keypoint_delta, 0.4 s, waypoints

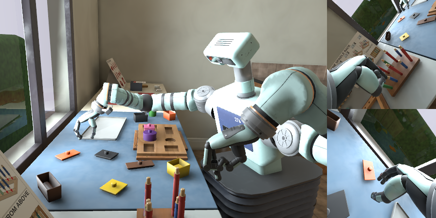R -294 380 928, 1 100 0, -99 1 -15, 32, tips 12 17 104, 20 62 105, 6 61 105. L 121 246 426, 0 100 0, 99 0 -12, 0, tips 18 -37 68, 14 -41 105, 5 -37 63. Base. Camera 1247, 1 26 97, 100 -5 0

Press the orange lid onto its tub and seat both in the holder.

R443511450502500490492499506t500500500i500500499 L500501499500499501500499501t500500500i499499500m500500500 B500500500
